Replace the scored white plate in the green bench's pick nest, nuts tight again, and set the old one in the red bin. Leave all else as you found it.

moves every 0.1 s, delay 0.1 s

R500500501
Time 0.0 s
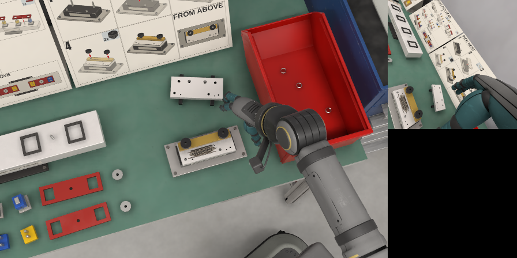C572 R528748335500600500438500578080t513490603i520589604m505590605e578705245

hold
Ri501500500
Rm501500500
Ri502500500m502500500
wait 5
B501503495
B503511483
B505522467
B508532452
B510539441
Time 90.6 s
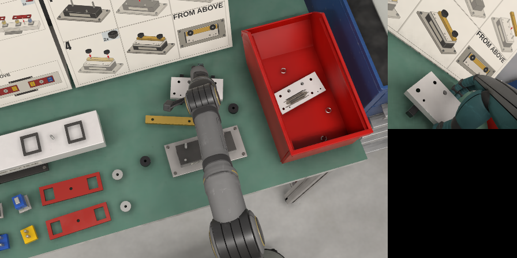C572 R507810378500600499504501600050t513507605i520570605m505570605e524741278

R500497500
R500492500
R500477500500499500500
R501462497500498500500
R503454481500494500500
R506458463500491500500
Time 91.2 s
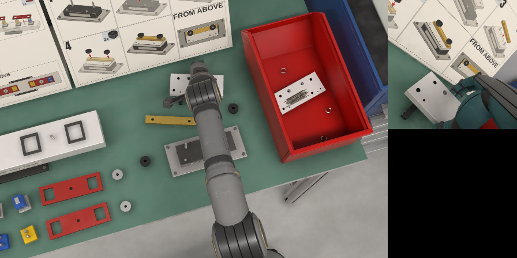C572 R507801378500600499502501600050t513507604i520570605m505570605e525739277

R508472445500488500500
R509486435500486500500
R509496431500485500500
R509501433499485500500
R507506444499487499500
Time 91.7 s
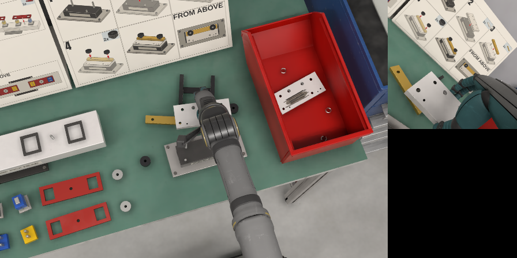C572 R511792353500600501483499599050t513507604i520570605m505570605e536725257

R506510458499490499500
R503509476
hold
R500501498499499500500
hold
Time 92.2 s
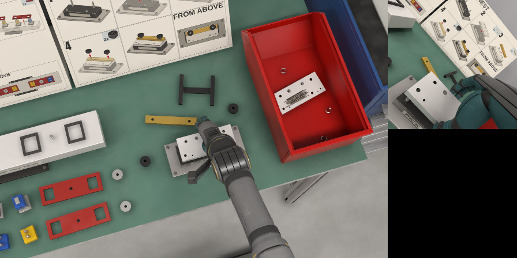C572 R512795338501600500472500596050t513507604i520570605m505570605e545722244

R501499500
hold
hold
R501501501
R500503501
R501505501500500501500
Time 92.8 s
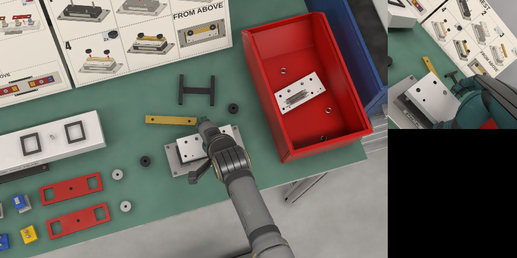C572 R513795338501600500472500596050t513507604i520570605m505570605e545722244

R501506500
R501506500
R500506500
R500506500
R500506500
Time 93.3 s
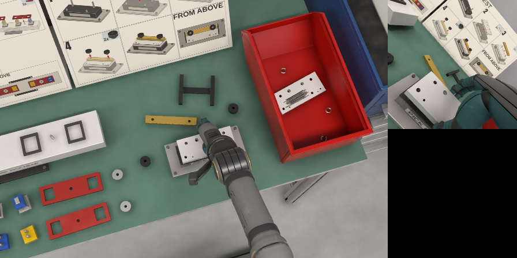C572 R513798338500600500472500596050t513507604i520570605m505570605e544722245

R501506501
R501506501
R501506501
R500506500
R500506500
